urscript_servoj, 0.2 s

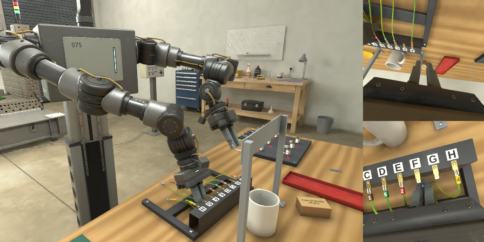R joints 68 -23 -96 29 -52 -28 -55, 627 127 17, 43 7 -90, 16 -99 0, 7. L joints 72 49 -79 113 -75 -44 150, 576 320 154, 57 6 -82, -9 100 1, 16. Torso joints 842. Camera 1073 -287 457, -77 58 -27, 60 80 0
servoj([1.1828, -0.4052, -1.6837, 0.5044, -0.9014, -0.4956, -0.9627]) # right
rq_move(238) # right
servoj([1.2510, 0.8623, -1.3870, 1.9782, -1.3024, -0.7723, 2.6102]) # left
rq_move(217) # left
set_torso([0.842])

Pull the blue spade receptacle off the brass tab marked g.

servoj([1.1830, -0.4034, -1.6834, 0.5092, -0.9025, -0.4971, -0.9602]) # right
rq_move(213) # right
servoj([1.2570, 0.8550, -1.4002, 1.9924, -1.3093, -0.7662, 2.4834]) # left
